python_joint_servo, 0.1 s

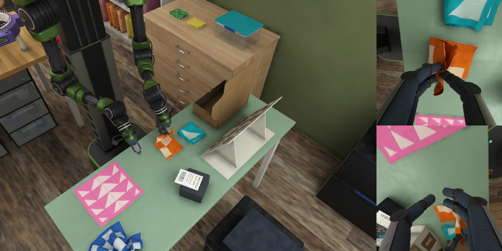R joints -11 -11 111 -16 -51 -146, 499 -152 105, 21 13 -97, -95 26 -17, 13, tips 0 -16 145, 12 15 146, -12 14 146. L joints -30 3 98 -20 -67 -148, 493 23 90, -2 1 -100, 100 0 -2, 0, tips 0 7 146, 12 -4 147, -12 -5 148. Torso joints 723. Base. Camera 1192 -524 1204, -45 46 -77, 70 71 2
right.servo_j([-0.194, -0.194, 1.931, -0.286, -0.890, -2.548])
right.gripper.move(0.013)
right.move_thumb(0.000, -0.016, 0.145)
right.move_index(0.012, 0.015, 0.146)
right.move_middle(-0.012, 0.014, 0.146)
left.servo_j([-0.524, 0.044, 1.702, -0.357, -1.161, -2.575])
left.gripper.move(0.000)
left.move_thumb(0.000, 0.007, 0.146)
left.move_index(0.012, -0.004, 0.147)
left.move_middle(-0.012, -0.005, 0.148)
torso.move(0.723)
base.move(0.000, 0.000, 0.000)

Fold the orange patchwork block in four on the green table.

left.servo_j([-0.438, 0.240, 1.435, -0.219, -1.235, -2.679])
left.move_thumb(0.000, -0.009, 0.138)
left.move_index(0.012, 0.009, 0.141)
left.move_middle(-0.012, 0.009, 0.142)
